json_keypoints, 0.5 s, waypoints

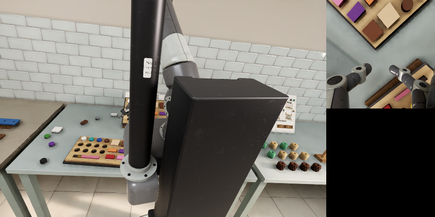R 469 104 104, 5 3 -100, 86 51 6, 39, tips 0 -32 176, 30 122 160, 0 30 178, -30 125 157. Base. Camera -347 206 689, 84 -27 -48, -24 -96 11
{"arm": {"points": [462.7, 100.8, 223.3, 443.4, 89.3, 101.9, 493.7, 119.0, 105.2], "thumb": [0.0, -32.2, 175.8], "index": [30.3, 121.9, 159.5], "middle": [0.0, 29.6, 178.2], "ring": [-30.3, 124.6, 157.1]}, "base": [0.0, 0.0, 0.000]}

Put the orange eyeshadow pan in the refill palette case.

{"arm": {"points": [455.6, -99.7, 223.6, 435.8, -111.5, 102.2, 486.3, -81.8, 105.3], "index": [30.3, 125.5, 156.1], "middle": [0.0, 29.5, 177.5], "ring": [-30.3, 124.2, 157.2]}}
